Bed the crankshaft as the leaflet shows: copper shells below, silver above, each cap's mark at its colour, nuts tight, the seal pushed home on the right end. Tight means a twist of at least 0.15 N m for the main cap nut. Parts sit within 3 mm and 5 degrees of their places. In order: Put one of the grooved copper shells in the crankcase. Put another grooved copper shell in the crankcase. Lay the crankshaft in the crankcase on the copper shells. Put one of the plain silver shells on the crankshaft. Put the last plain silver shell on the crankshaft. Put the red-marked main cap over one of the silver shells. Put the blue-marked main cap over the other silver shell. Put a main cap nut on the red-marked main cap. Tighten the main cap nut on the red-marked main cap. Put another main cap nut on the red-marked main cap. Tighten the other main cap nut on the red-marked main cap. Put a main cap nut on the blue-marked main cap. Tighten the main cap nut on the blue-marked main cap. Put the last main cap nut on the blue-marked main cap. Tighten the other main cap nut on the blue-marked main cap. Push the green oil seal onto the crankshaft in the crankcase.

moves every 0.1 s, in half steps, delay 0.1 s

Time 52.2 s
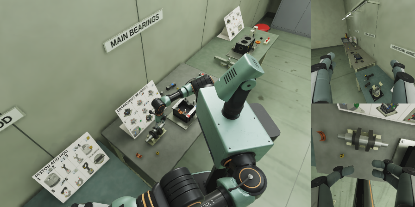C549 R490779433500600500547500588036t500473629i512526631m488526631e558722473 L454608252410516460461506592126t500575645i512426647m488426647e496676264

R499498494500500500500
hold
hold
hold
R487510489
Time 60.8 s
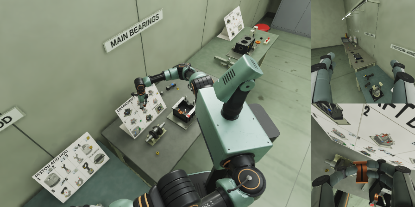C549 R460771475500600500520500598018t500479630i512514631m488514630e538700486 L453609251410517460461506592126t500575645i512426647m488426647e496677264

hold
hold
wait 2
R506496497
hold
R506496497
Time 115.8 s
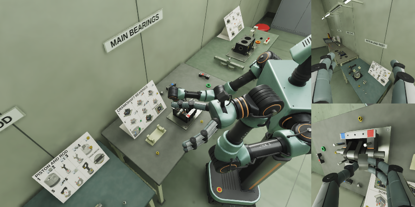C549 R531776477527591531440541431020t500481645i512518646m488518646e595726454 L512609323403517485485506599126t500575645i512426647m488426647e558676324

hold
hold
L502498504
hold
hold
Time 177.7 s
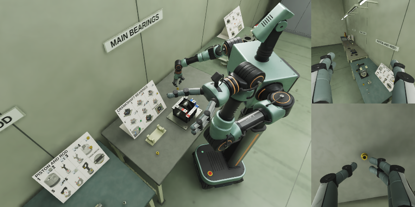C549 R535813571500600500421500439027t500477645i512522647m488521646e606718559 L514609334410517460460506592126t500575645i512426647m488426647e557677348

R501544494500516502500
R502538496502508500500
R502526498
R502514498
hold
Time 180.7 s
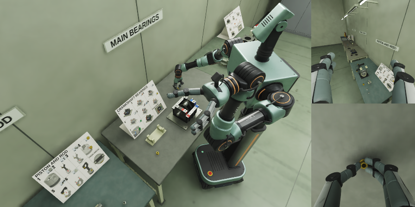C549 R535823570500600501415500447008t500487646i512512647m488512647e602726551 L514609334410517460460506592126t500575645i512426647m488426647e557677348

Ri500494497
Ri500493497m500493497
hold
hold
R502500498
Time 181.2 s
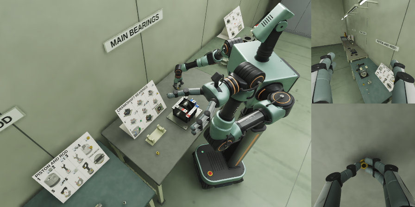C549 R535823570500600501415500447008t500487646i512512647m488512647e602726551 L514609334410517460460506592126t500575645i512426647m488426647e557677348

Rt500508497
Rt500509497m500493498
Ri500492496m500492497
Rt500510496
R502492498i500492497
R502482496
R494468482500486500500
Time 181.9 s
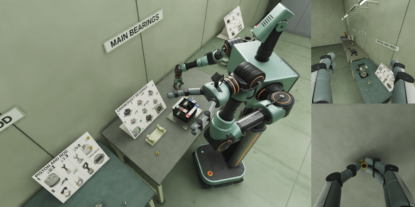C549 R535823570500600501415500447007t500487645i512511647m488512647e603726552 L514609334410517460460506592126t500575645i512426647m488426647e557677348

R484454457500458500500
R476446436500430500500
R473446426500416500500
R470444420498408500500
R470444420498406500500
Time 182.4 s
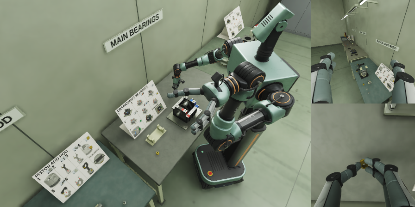C549 R530811558499600501448500415007t500487645i512511647m488512647e605725553 L514609334410517460460506592126t500575645i512426647m488426647e557677348

R470446422500408500500
R468444423500406500500
R470444420500404498500
R470446420500406498500
R470446420500404500500
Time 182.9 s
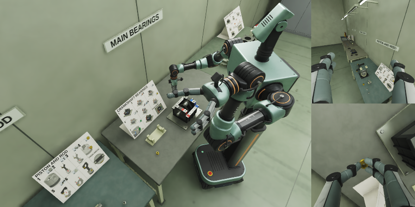C549 R521797536500600500533500406007t500487645i512511647m488512647e600730546 L514609334410517460460506592126t500575645i512426647m488426647e557677348

R470446422500406500500
R471446424500408500500
R473450430500414500500
R478456440500426500500
R483466451500442500500
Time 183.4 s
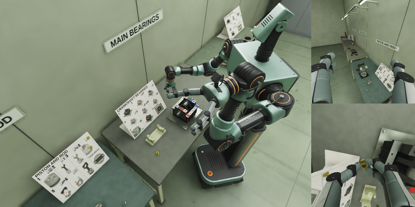C549 R512783516500600500593500464007t500487645i512511647m488512647e590737530 L514609334410517460460506592126t500575645i512426647m488426647e557677348

R491478469500462500500
R497490488
hold
hold
hold
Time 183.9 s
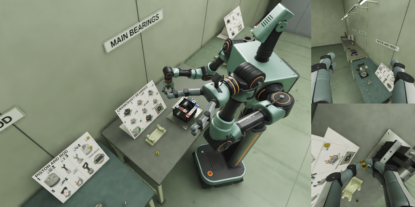C549 R509778509500600500600500492007t500487645i512511647m488512647e586738523 L514609334410517460460506592126t500575645i512426647m488426647e557677348

hold
B500501500
B496507500
R504498500 B489518500
B482530500
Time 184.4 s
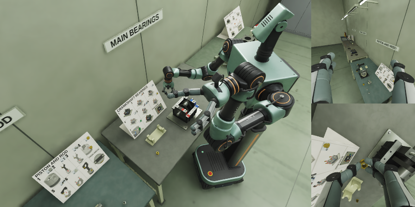C549 R510778508500600500600500492007t500487645i512511647m488512647e587738522 L514609334410517460460506592126t500575645i512426647m488426647e558677347

B476541500
B472548500
B469552500
B471549500
B473546500
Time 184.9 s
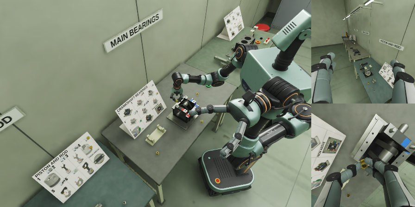C549 R527778488500600500600500492007t500487645i512511647m488512647e603739502 L532609312410516460460505591126t500575645i512426647m488426647e575676326

B478537500
B484527500
B492515500
hold
hold
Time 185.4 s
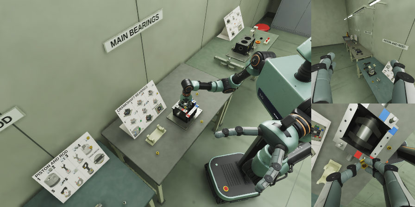C549 R540778471500600500600500492007t500487645i512511647m488512647e616738486 L545609296410517460460505592126t500575645i512426647m488426647e587677312

hold
hold
R508494497500498500500
hold
hold
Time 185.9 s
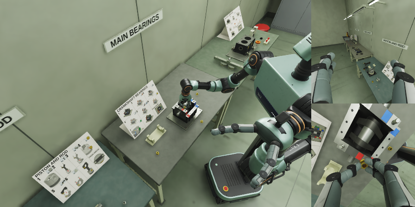C549 R539778473500600500600500492007t500487645i512511647m488512647e616738487 L543609299410517460460506592126t500575645i512426647m488426647e587677311

hold
hold
hold
R504510502499498492500
R506518499497496486500
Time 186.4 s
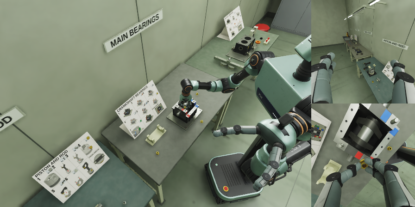C549 R539778473500600500600500493007t500487645i512511647m488512647e616738486 L544609298410517460460506592126t500575645i512426647m488426647e587677311

R506512497497496490500
hold
hold
hold
hold
hold
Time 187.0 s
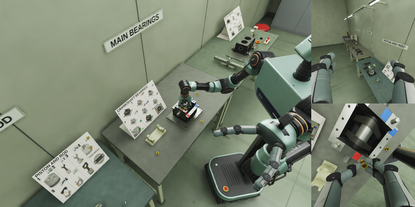C549 R540781472507600498600493495007t500487645i512511647m488512647e614738485 L544609298410517460460506592126t500575645i512426647m488426647e587677311

R502500500 L504498500
R504502500
R504504500
R502506500
R502506500
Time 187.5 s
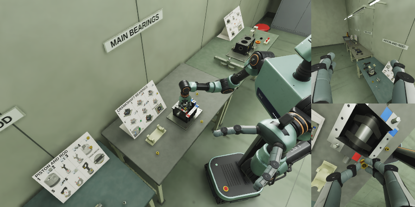C549 R540782472507600498600493495006t500487645i512511647m488511647e614738485 L544609298410517460460506592126t500575645i512426647m488426647e587676311

R502508502
R502510502
R502510502
R502508502
R502498502
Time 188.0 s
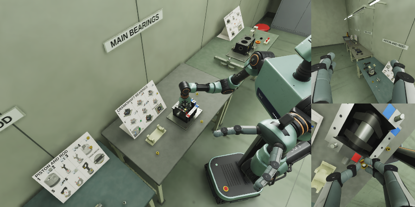C549 R540784472507600498600493495006t500487645i512510646m488511647e614738484 L544609297410517460460506592126t500575645i512426647m488426647e587676311

hold
hold
hold
hold
hold
R504498504500502500500
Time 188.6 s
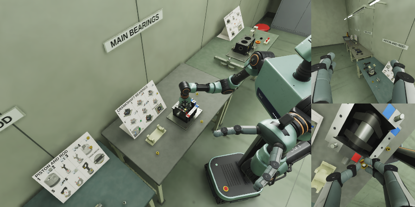C549 R540784472507600498600493495006t500487645i512510646m488511647e614739484 L544609297410517460460506592126t500575645i512426647m488426647e587676311

R507498505502506502500t500516493i500489495m500486494
R508498503503512508500t500525487i500482491m500479490
R508498503503522514500t500528483i500479489m500476488
R508498503503542510500i500480490
R506498503502564504500
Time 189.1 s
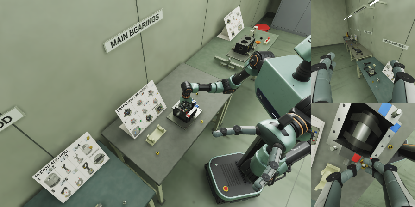C549 R540784472500600500598500482004t500488645i512508646m488510646e618739485 L544609297410517460460506592126t500575645i512426647m488426647e587676311

R504498504502588500500t500528483m500478489
R504498504500604500500
R504498502500610500500
R504498502500614500500
R504498502500616500500
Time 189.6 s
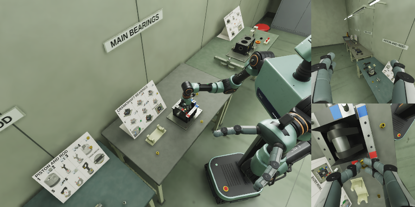C549 R541784472500600500549500413004t500488645i512508646m488510646e618740485 L544609297410517460460506592126t500575645i512426647m488426647e587676311

R502498502502612500500
R502498502502614500500
R502498502502614502500
R500498502500614502500
R500498502500612500500
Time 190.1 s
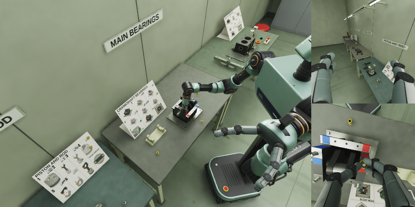C549 R541784472500600500447500415004t500488645i512508646m488510646e619740485 L544609297410517460460506592126t500575645i512426647m488426647e587676311

R498498502500612500500
R498498504502612500500
R498498504502614500500
R499498506502612500500
R499498506500612502500
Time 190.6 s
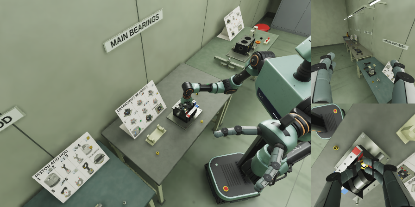C549 R541784472500600500400500504004t500488645i512508646m488510646e619740485 L544609297410517460460506592126t500575645i512426647m488426647e587677311

R499498506500614502500
R499498508500614500500
R499498508500612500500
R501498508502616500500
R501498508502614500500i500482491
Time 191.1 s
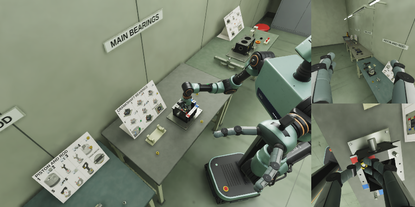C549 R541784471500600500454500589004t500487645i512508646m488509646e619740485 L544609297410517460460506592126t500575645i512426647m488426647e587677311

R501498508500614500500
R503498508500612500500
R503498508500612500500
R503498508500614500500
R505498508500612500500
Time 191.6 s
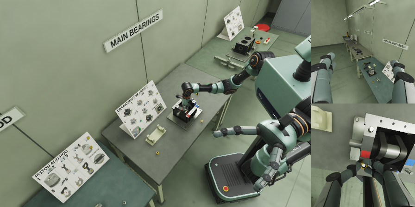C549 R541784471500600500555500584004t500487645i512508646m488509646e618740485 L544609297410517460460506592126t500575645i512426647m488426647e587676311

R505498508500604500500
R505498508502564500500
R505498506502526500500
hold
hold
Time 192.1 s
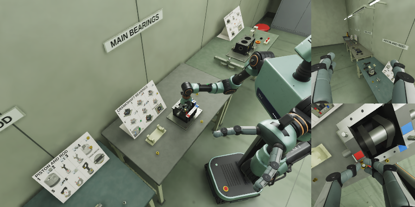C549 R540784472500600500593500537004t500487645i512508646m488509646e618740485 L544609297410517460460506592126t500575645i512426647m488426647e587676311

R502498502500500500500
hold
hold
hold
R502498500500500500500
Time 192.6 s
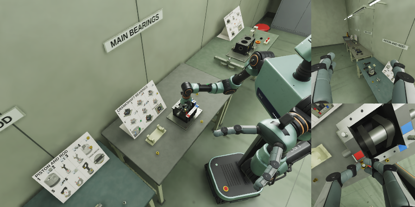C549 R540784472500600500593500536004t500488645i512508646m488509646e618740484 L544609298410517460460506592126t500575645i512426647m488426647e587676311

hold
hold
hold
Rt500528484i500484492m500480490
R504498504500496502500t500514494i500492497m500490496
R507498505500494502500t500499500i500500501m500500501
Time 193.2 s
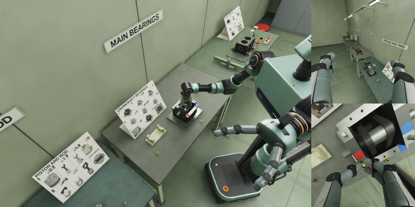C549 R540784472501600500593499537004t500488645i512508646m488510646e618740484 L544609298410517460460506592126t500575645i512426647m488426647e587676311

R507498505500490502500t500498500i500501500m500502500
R505498506500480500500t500498500i500503500m500503500
R502500504500444500500t500498499i500504499m500504499
R502500502500406500500t500496499i500509500m500508500
R502498500500386500500t500495499m500508500
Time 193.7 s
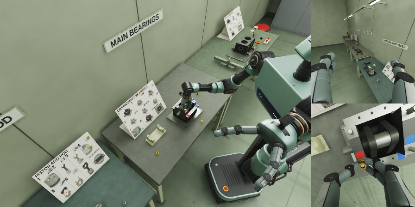C549 R541784472500600500576500565013t500482646i512512646m488513646e618740485 L544609298410517460460506592126t500575645i512426647m488426647e587676311

R502498500500386500500m500505501
R502498500500386500500t500498500
R504498500500386500500t500501500
R502498500500384500500
R502498500500384500500t500502500
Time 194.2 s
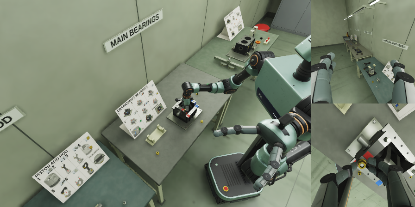C549 R541785472500600501480499598024t500478645i512518646m488520647e619740485 L544609298410517460460506592126t500575645i512426647m488426647e587676311

R502498500500382500500
R502498500500386500500
R502498500500382500500
R502496500500384500500
R502498502500384498500
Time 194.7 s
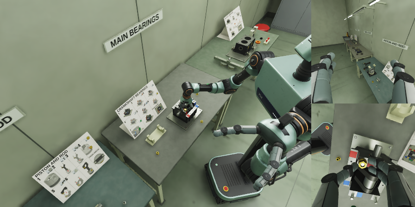C549 R541785472500600500404499528022t500480645i512519646m488520647e619740485 L544609298410517460460506592126t500575645i512426647m488426647e587676311

R502498502500382498500
R502498500500382500500
R502498500500382500500
R502498500500382500500
R502498500500384500500
